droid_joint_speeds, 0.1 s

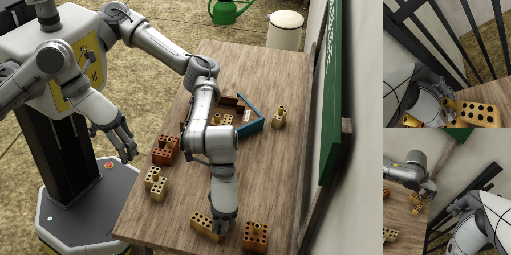R joints 88 77 -43 114 -94 97 -123, 516 -226 311, 0 0 -100, 100 0 0, 104, tips 9 -10 133, 25 112 135, 7 113 135, -11 113 131. L joints 80 15 -59 66 66 -62 15, 764 -137 67, 0 0 -100, -64 77 0, 11, tips 16 -37 134, 26 -65 135, 7 -63 135, -11 -43 65. Torso joints 618. Camera 1049 -650 994, -42 58 -70, 82 58 -1

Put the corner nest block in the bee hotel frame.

[0.00, 0.00, 0.00, 0.01, 0.00, 0.00, 0.00, 0.00, 0.000, 0.000, 0.000, 0.000, 0.000, 0.000, 0.000, 0.000, 0.000, 0.000, 0.000, 0.000, 0.10, 0.10, 0.11, 0.12, 0.17, -0.17, -0.12, 1.00, 0.000, 0.000, 0.000, 0.000, 0.000, 0.000, 0.000, 0.000, 0.000, 0.000, 0.000, 0.000, 0.001]
